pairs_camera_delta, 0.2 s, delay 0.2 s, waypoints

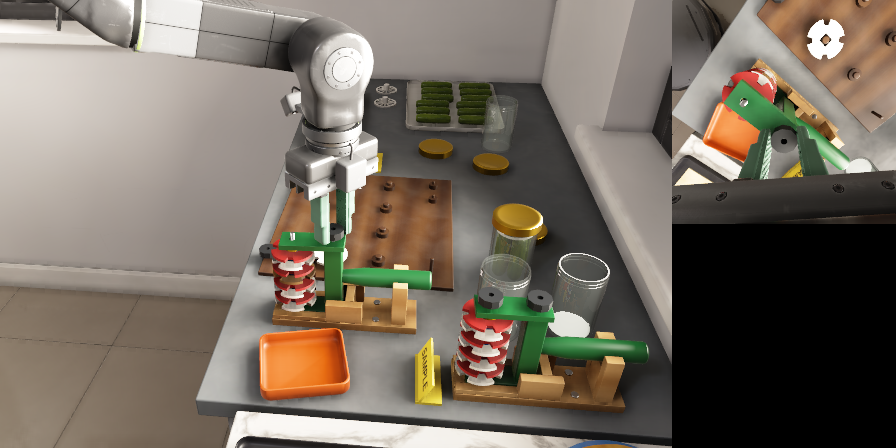R -4 6 801, 0 84 55, 76 -36 54, 26. Base. Camera 596, -1 -83 -55

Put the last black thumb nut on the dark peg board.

position x=+0 y=+0 z=-1 rotation rx=-0.1 ry=-43.3 rz=-28.3 grip=-8 | base forward=+0 left=+0 turn_left=+0.0
